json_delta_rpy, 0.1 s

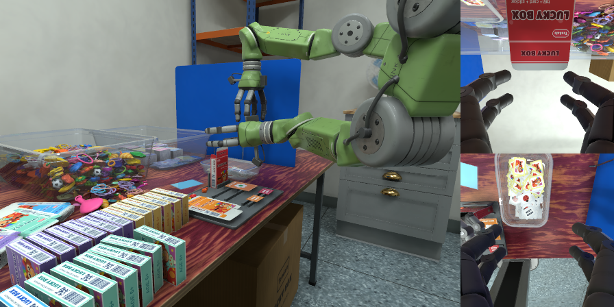R 541 -220 201, 0 0 -100, 1 -100 0, 93, tips 18 -55 147, 18 55 147, -18 55 147, -18 -55 147. L 560 -49 154, 99 1 -13, -1 100 2, 68, tips 18 42 144, 18 -42 144, -18 -42 144, -18 42 144. Base. Camera 98 622 269, 52 -83 -20, -85 -53 1

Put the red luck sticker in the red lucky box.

{"left": {"position": {"x": -5.5, "y": 0.4, "z": 4.5}}}
